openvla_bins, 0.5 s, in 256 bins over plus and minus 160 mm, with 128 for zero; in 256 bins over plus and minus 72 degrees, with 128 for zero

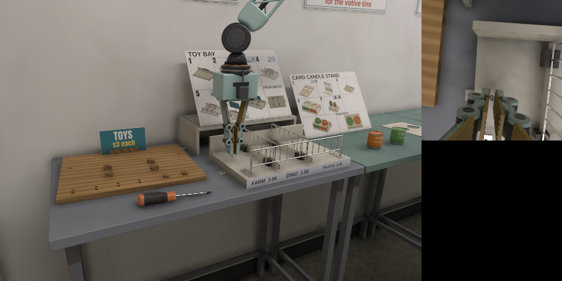R 72 22 1003, -1 95 30, 93 -10 35, 7. Base. Camera 411, 0 -95 -31

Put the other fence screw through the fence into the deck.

128 128 128 128 128 128 0 121 128 128
